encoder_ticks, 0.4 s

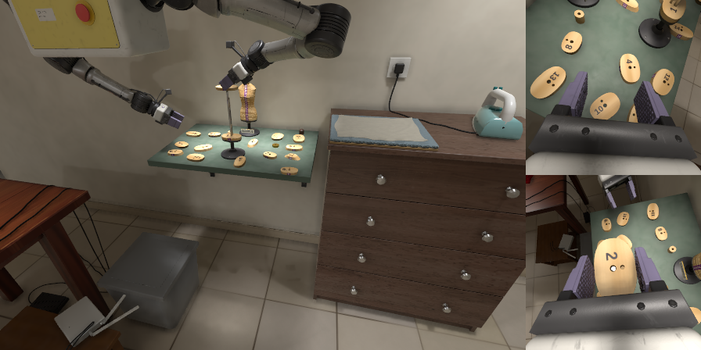R joints 32 70 -61 124 108 -42 117, 351 -201 1130, 0 81 -59, 100 0 0, 57. L joints 51 42 -109 102 -32 -8 -97, 388 73 945, 29 -78 -56, -94 -35 0, 67. Torso joints 572. Base. Camera -641 -605 1340, 83 23 -51, 25 -97 -3
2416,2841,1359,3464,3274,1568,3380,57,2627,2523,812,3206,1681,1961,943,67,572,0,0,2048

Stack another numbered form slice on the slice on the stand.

2404,2832,1354,3450,3269,1575,3363,51,2626,2523,812,3206,1680,1961,943,67,572,0,0,2048
